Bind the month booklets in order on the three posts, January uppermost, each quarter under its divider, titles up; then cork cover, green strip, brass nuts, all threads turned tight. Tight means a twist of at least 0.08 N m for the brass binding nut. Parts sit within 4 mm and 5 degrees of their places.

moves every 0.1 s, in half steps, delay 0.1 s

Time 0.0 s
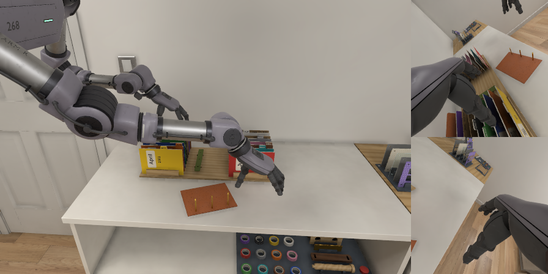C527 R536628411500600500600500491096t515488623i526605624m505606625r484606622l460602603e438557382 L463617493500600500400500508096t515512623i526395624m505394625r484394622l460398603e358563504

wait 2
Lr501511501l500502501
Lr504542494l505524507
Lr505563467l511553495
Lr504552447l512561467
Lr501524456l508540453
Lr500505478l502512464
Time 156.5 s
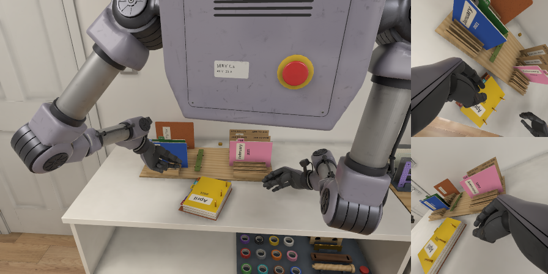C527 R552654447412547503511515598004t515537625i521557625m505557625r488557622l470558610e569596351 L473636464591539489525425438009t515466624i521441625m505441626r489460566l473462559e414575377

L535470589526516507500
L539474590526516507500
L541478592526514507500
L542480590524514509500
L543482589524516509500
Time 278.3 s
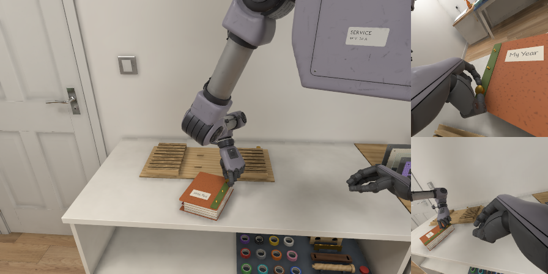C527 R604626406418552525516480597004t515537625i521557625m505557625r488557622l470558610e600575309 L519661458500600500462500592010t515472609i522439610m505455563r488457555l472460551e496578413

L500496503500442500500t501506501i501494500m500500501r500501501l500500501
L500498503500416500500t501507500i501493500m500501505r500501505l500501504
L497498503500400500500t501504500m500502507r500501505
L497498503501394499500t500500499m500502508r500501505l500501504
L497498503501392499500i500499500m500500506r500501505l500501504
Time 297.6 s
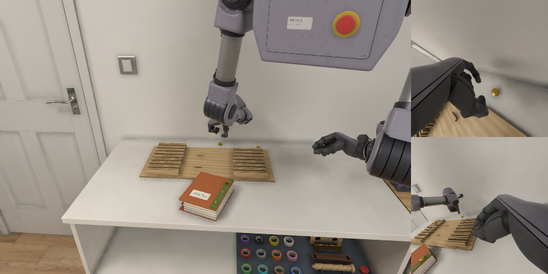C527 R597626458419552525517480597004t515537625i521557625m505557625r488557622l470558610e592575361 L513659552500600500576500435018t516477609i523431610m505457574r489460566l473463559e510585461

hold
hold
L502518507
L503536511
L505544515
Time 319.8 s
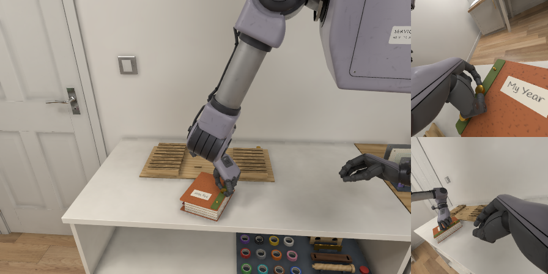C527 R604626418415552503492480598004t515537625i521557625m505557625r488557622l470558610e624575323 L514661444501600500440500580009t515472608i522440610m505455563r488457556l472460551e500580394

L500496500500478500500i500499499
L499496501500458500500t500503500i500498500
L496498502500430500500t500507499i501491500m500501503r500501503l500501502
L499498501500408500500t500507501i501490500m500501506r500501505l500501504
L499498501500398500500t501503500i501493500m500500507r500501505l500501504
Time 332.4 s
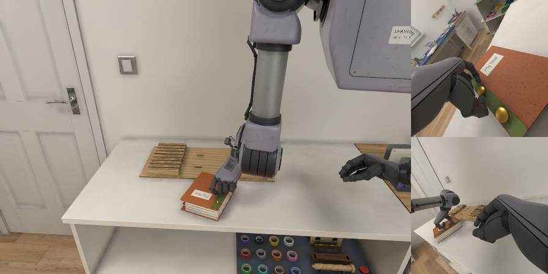C527 R604626418415552503492480598004t515537625i521557625m505557625r488557622l470558610e624575323 L513660443500600500570500572018t516477609i523431610m505457574r489460566l473463559e530586384

hold
L500500500
hold
L501502499t500498500i500504500
L503504500t500496500i500505500
L504504501i500506500
L501504501t500497500i500506500
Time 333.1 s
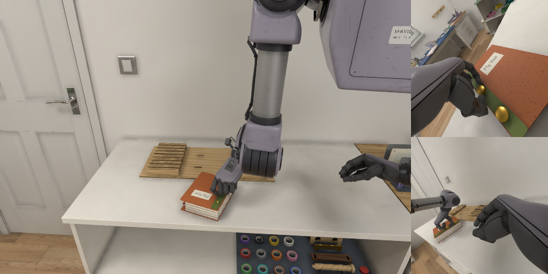C527 R604626418415552503492480598004t515537625i521557625m505557625r488557622l470558610e624575323 L514661443500600500570500572013t516474609i522435610m505457574r489460565l473463559e530586384

Lt500498500i500506500
Lt500498500i500506500
Lt500497499i500501499
Lt500498498i500504497
Lt501489495i499512493m500500498r500500498l500500498
Lt502482491i498519488m500500497r500500497
Lt503480491i499520487m500500497l500500497
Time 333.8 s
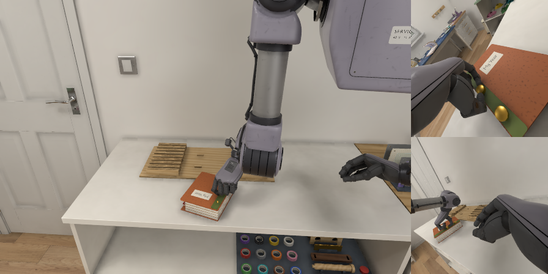C527 R604626417415552503492480598004t515537625i521557625m505557625r488557622l470558610e624575323 L514661442500600500570500572007t515471608i522441609m505456573r489460565l473463559e530586384

L501500501500502500500t504478490i499521486m500500497r500500497
Lm500500497r500500497l500500498
Lm500500497l500500498
L503500500500510500500m500500497r500500497l500500498
L501500499500528500500
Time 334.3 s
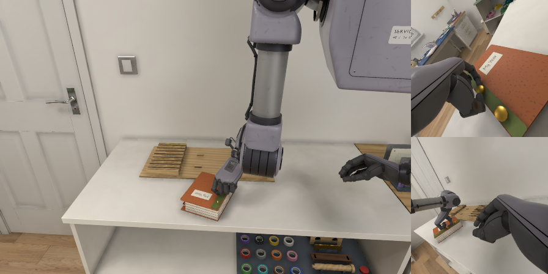C527 R604626418415552503492480598004t515537625i521557625m505557625r488557622l470558610e624575323 L514661443500600500572500569006t513470608i522441610m505456568r489460560l473463555e531586384

L500502500500554500500m500500497r500499497l500499498
L500502500500584500500
L497502500500602500500
L497502500500610500500m500499498r500499499l500499498
L499502501500610500500
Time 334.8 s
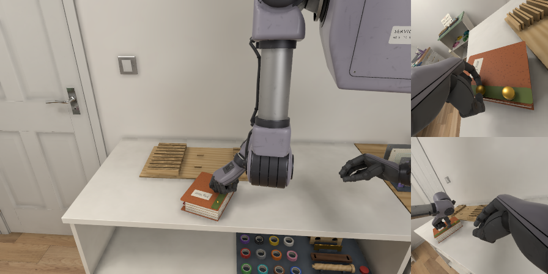C527 R604626418415552503492480598004t515537625i521557625m505557625r488557622l470558610e624575323 L513661443500600500600500500006t512470608i522441610m505456564r488459557l473461553e532583367

L499502501500610500500
L500502500500612500500t507479489i498522485r500499499l500499499
L501502501501610499500
L501502501501608499500
L501502501501604499500
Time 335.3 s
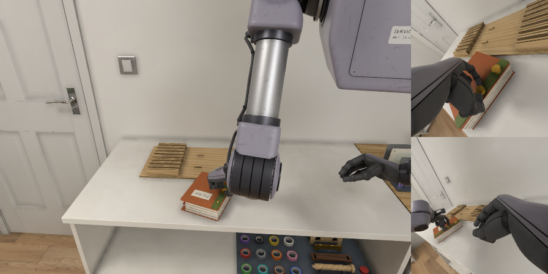C527 R604626418415552503492480598004t515537625i521557625m505557625r488557622l470558610e624575323 L513661444500600499552499415006t512469608i522441610m505455563r488457556l472460551e516575352

L501502501501596499500
L503502500500586500500
L501502499501574501500
L500502500500574500500
L500502500500574500500t509479489
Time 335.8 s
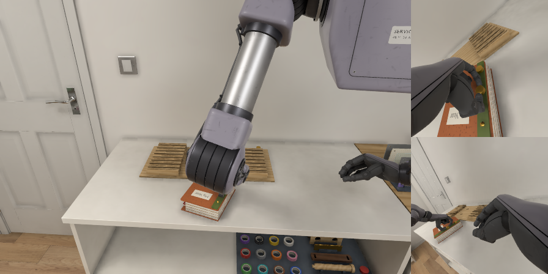C527 R604626418415552503492480598004t515537625i521557625m505557625r488557622l470558610e624575323 L513661445500600500477500403006t512469608i522441610m505455563r488457556l472460551e499569354

L501502499500570500500
L501502499500560500500
L503502497499540499500
L503502497499518499500
hold
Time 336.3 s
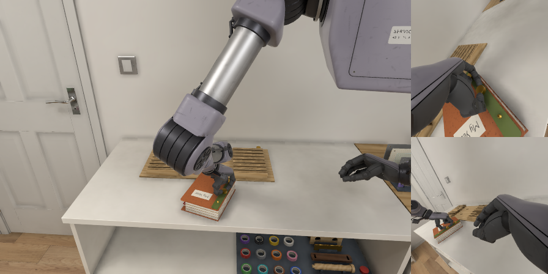C527 R604626418415552503492480598004t515537625i521557625m505557625r488557622l470558610e624575323 L513661445500600500437500423007t515470609i522441610m505455563r488457556l472460551e488566361

hold
hold
L501502499500510500500
L501502499500520500500
L501502499500524500500
L501502499500524500500
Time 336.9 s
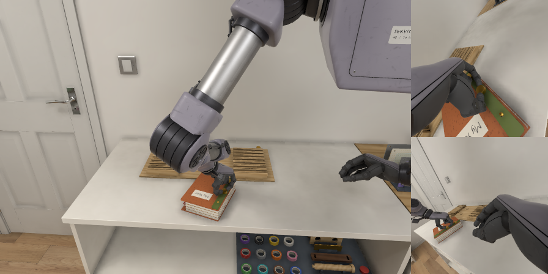C527 R604626418415552503492480598004t515537625i521557625m505557625r488557622l470558610e624575323 L513661445500600500431501428007t515470609i522441610m505455563r488457556l472460551e485565364

L501502499500524500500
L501502499500524500500
L501502499499524501500
L501502499499524501500
L500502497500524500500
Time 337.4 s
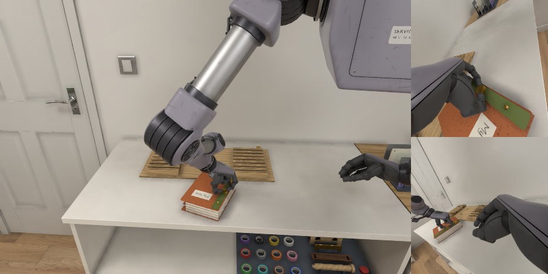C527 R604626418415552503492480598004t515537625i521557625m505557625r488557622l470558610e624575323 L514661445500600500416500446007t515470609i522441610m505455563r488457556l472460551e482565369

L500502497500524500500
L500502497500524500500
L500502497500524500500
L500502497500524500500
L500502497499524499500
